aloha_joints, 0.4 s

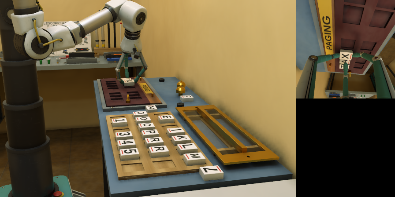R joints 1 -4 -20 109 18 -100 -122, 418 10 41, 4 41 -91, -84 50 19, 39, tips 0 -28 199, 26 16 199, -16 9 197. Torso joints 525. Base. Camera 25 -1263 360, 34 90 -29, 94 -35 0
[0.011, -0.071, -0.353, 1.911, 0.318, -1.751, -2.133, 0.22, 0.000, -0.028, 0.199, 0.026, 0.016, 0.199, -0.016, 0.009, 0.197, 0.525, 0.000, 0.000, 0.000]

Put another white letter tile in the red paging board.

[0.007, -0.066, -0.352, 1.901, 0.320, -1.737, -2.136, 0.13, 0.000, -0.023, 0.198, 0.020, 0.008, 0.197, -0.017, 0.010, 0.197, 0.525, 0.000, 0.000, 0.000]
